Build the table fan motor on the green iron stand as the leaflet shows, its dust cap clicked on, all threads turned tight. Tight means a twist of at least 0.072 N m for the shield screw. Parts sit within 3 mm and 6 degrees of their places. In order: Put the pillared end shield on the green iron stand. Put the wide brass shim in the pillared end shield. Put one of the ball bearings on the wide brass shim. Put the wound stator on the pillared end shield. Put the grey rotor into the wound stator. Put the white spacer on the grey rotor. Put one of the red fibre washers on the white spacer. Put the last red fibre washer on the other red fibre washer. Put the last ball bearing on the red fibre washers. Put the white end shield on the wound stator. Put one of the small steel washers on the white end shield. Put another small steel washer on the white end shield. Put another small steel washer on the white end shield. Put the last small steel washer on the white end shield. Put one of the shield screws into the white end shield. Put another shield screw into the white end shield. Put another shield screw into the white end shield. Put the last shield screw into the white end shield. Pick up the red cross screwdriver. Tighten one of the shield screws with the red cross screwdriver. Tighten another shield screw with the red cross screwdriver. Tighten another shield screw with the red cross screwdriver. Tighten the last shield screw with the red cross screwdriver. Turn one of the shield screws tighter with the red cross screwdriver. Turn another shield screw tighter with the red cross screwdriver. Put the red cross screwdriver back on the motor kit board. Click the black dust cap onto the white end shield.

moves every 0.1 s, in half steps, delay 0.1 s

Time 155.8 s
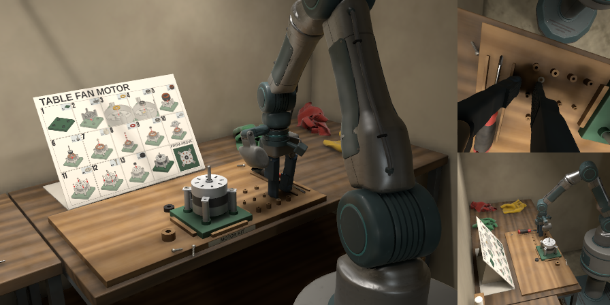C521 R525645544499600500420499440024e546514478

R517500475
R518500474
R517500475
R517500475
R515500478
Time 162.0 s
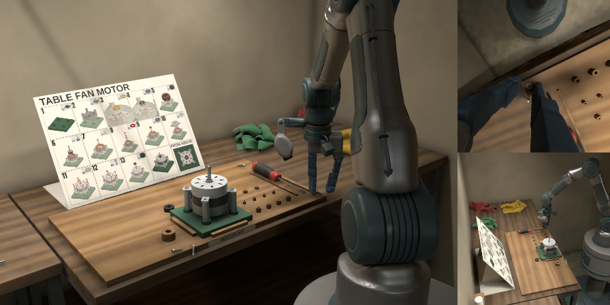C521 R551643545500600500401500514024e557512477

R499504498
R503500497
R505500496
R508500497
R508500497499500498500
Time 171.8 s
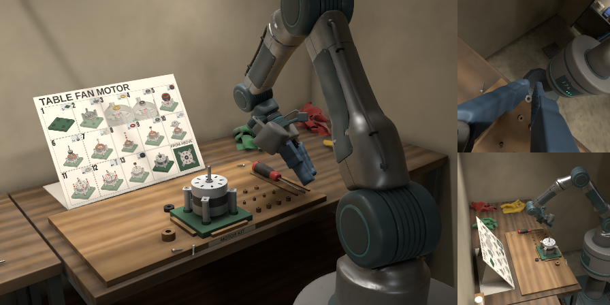C521 R540627528544575451442482420010e539522488

R394458442501568515500
R395458444503568514500
R395462444505568513500
R394464447507568513500
R394468447507568513500
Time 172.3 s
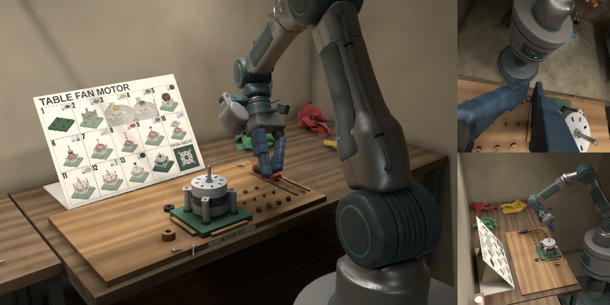C521 R516619516508580440412477458010e541517481

R394472449508568512500
R397480450510568511500
R398488452510566511500
R401504455510564509500
R411520460511560507500
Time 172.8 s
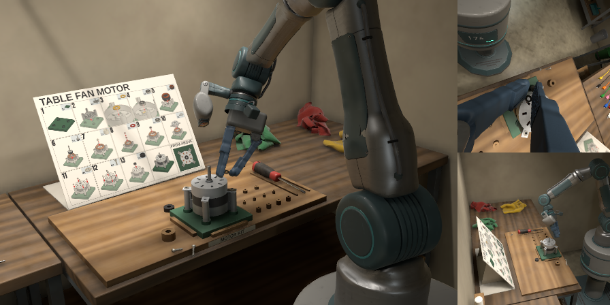C521 R490614504470583454405471509010e545508464

R439536473508544504500
R469540484505524502500
R490530495
hold
R502500499501502502500
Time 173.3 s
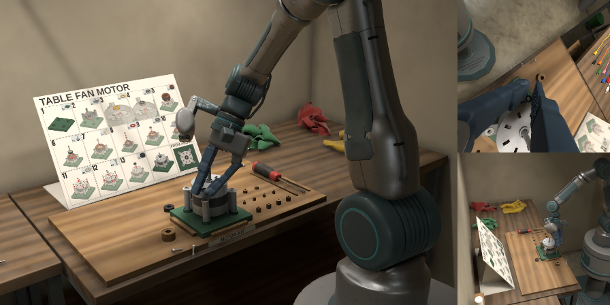C521 R479622499458585467411468532010e544506458

hold
hold
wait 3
R501504497
R501510497
R501512497
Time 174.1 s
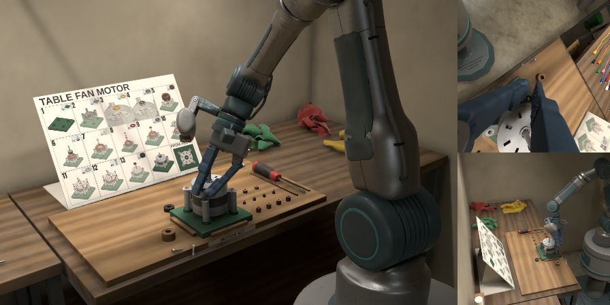C521 R479622499457584467411468532010e544506458

R500508500
R502506499
R502504499
hold
hold
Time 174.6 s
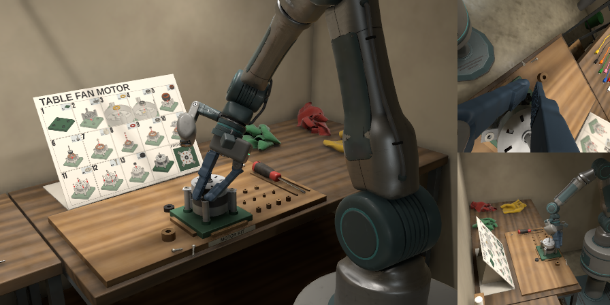C521 R480625499457584467411468532010e544507459

R499498498500500500504
hold
hold
hold
hold
hold
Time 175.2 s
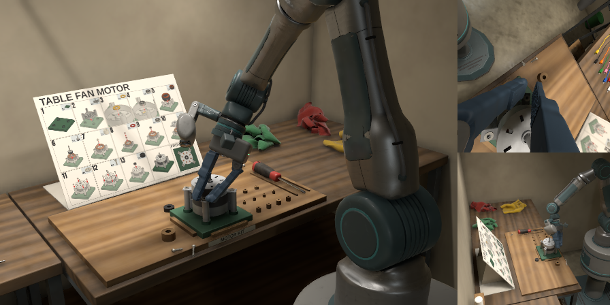C521 R479625499457584467411468532014e543507459

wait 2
R502480499
R503464497500496500512
R502460489501476496500
R504468482499454492500
R503482478500438489500
R505488477500434489500
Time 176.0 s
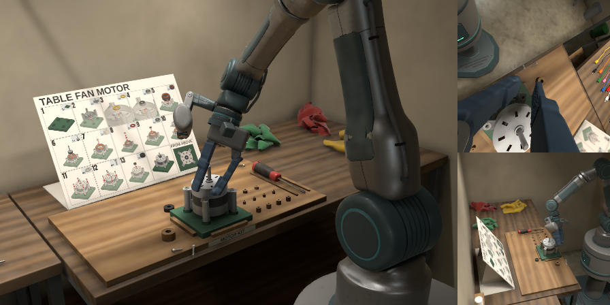C521 R480619498465585461406470518026e543506458

R505494477500434489500
R505496479502434489500
R507498478503434490500
R506498481505434490500
R507500483506436492500
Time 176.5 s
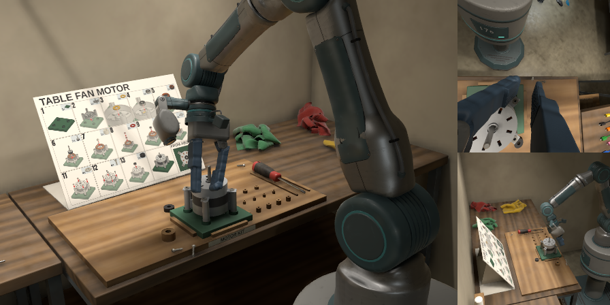C521 R481617493499588452410479463026e534510462

R505502483507436491500
R505506483508436493500
R503506484508434493500
R503508486509434495500
R503508486511434496500
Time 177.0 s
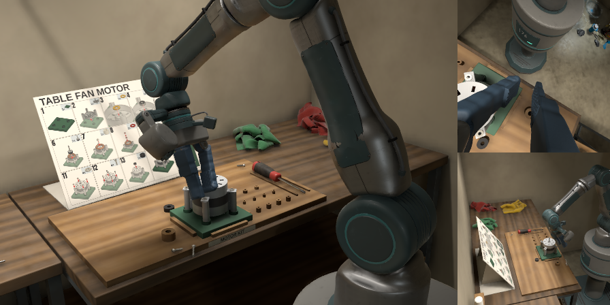C521 R482619488532590469448489415026e525511457

R503510486512436498500
R502512487510436499500
R500516489510436499500
R499520490511436500500
R498524488511434502500
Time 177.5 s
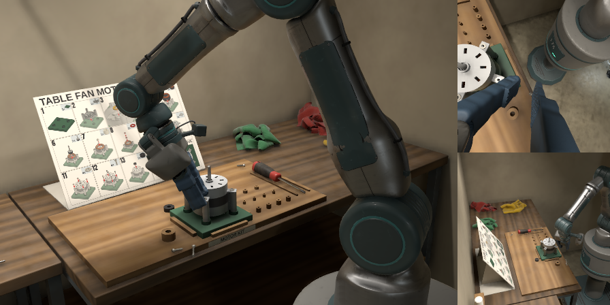C521 R482622486543590497497498400026e524510450

R498530488510434503500
R496544489510436505500
R496556489508442506500
R497558491506458504500
R500550494503476503500
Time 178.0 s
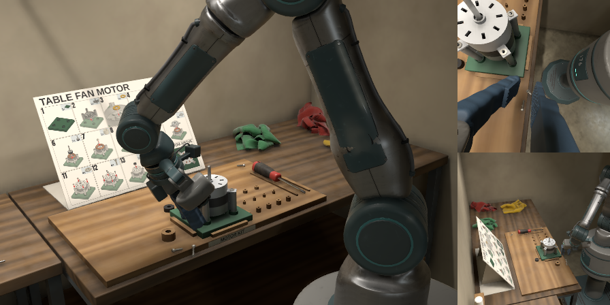C521 R480632483534590527551507414026e524509443

R501530497
R502510499
hold
hold
hold
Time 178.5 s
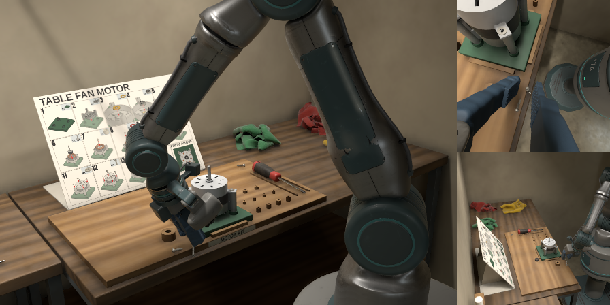C521 R480639482529590532560509420026e521510443

hold
R504496501
hold
R504498501
hold
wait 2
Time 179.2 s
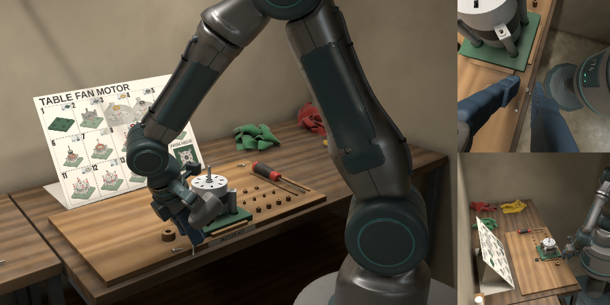C521 R480639482529590532560509420026e522510443

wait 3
R503510501500500500496
R503524501
R503526501501500502500
R504520499
R504512499
R502508499
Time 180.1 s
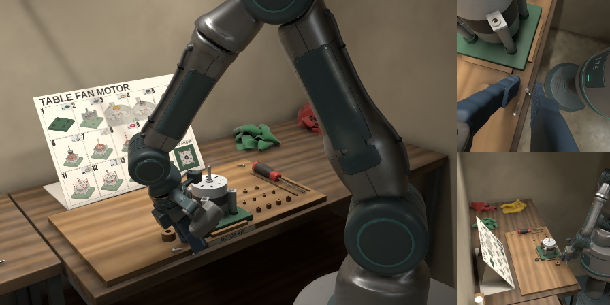C521 R480644483529590532559509420026e519511444

R501502502
R499500503
R499500504
R499500504
R499500504
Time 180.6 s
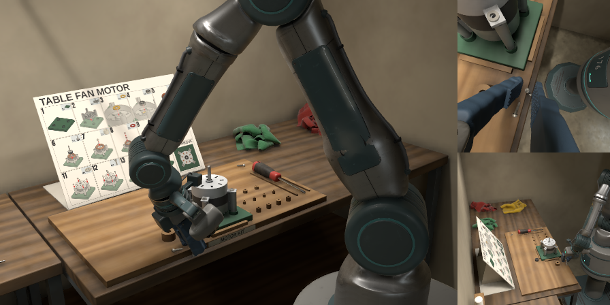C521 R480645483529590532560509420021e517512444

R499502504
hold
hold
hold
hold
